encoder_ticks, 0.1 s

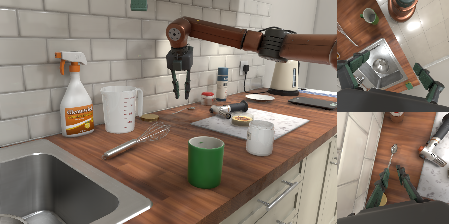R joints 34 86 -14 59 -119 100 83, 467 -788 92, -11 -33 -94, -95 30 0, 27. L joints 112 32 -56 75 107 -115 74, 589 -12 357, 0 0 -100, 0 100 0, 138. Torso joints 381. Camera 551 393 317, -2 -97 -25, -100 2 2
2436,3032,1887,2721,697,3189,2996,27,3327,2412,1414,2899,3263,740,2894,138,381

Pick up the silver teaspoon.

2603,2947,1813,2529,554,3235,3122,27,3327,2412,1414,2897,3263,739,2893,138,381
